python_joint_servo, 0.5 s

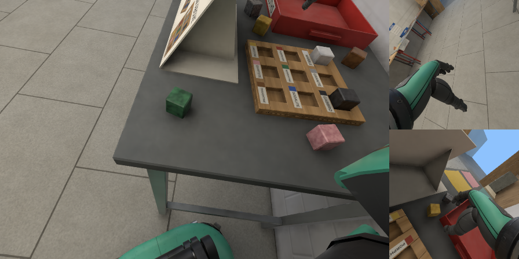R joints 70 85 -32 86 88 -63 -3, 589 -531 123, 18 0 -98, 98 3 18, 66, tips 15 6 125, 24 87 125, 7 87 125, -10 40 66, -22 40 59. L joints 20 57 44 123 69 -107 8, 430 444 113, 0 0 -100, -100 0 0, 96, tips 15 12 123, 21 -106 124, 4 -106 125, -13 -107 122, -28 -104 102. Torso joints 111. Base. Head -25 42. Camera 206 -35 302, 43 -31 -85, -40 -91 13
right.servo_j([1.229, 1.492, -0.554, 1.504, 1.536, -1.102, -0.057])
right.gripper.move(0.066)
right.move_thumb(0.015, 0.006, 0.125)
right.move_index(0.024, 0.087, 0.125)
right.move_middle(0.007, 0.087, 0.125)
right.move_ring(-0.010, 0.040, 0.066)
right.move_little(-0.022, 0.040, 0.059)
left.servo_j([0.343, 0.996, 0.774, 2.146, 1.211, -1.865, 0.144])
left.gripper.move(0.096)
left.move_thumb(0.015, 0.012, 0.123)
left.move_index(0.021, -0.106, 0.124)
left.move_middle(0.004, -0.106, 0.125)
left.move_ring(-0.013, -0.107, 0.122)
left.move_little(-0.028, -0.104, 0.102)
torso.move(0.111)
base.move(0.000, 0.000, 0.000)
head.move(-0.437, 0.733)

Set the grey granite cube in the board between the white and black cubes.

right.servo_j([1.397, 1.212, -0.559, 1.275, 1.318, -1.230, -0.129])
left.servo_j([0.342, 0.994, 0.774, 2.146, 1.210, -1.865, 0.143])
